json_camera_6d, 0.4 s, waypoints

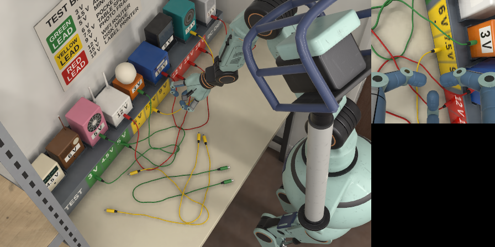R -21 -89 1737, -58 32 75, -23 -95 23, 22, tips 0 -19 133, 16 10 132, -17 9 133. Base. Camera 1541, -7 -53 -84
{"arm": {"position": [-0.021, -0.089, 1.737], "rotation": [-0.781, 0.035, -0.624, -0.226, -0.947, 0.229], "gripper": 0.022, "thumb": [0.000, -0.019, 0.133], "index": [0.016, 0.010, 0.132], "middle": [-0.017, 0.009, 0.133]}, "base": [0.000, 0.000, 0.000]}

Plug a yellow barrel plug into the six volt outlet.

{"arm": {"position": [-0.095, 0.021, 1.673], "rotation": [-0.682, 0.223, -0.696, -0.497, -0.840, 0.218], "gripper": 0.023, "thumb": [0.000, -0.019, 0.133], "index": [0.017, 0.010, 0.133], "middle": [-0.017, 0.010, 0.133]}, "base": [0.000, 0.000, 0.000]}
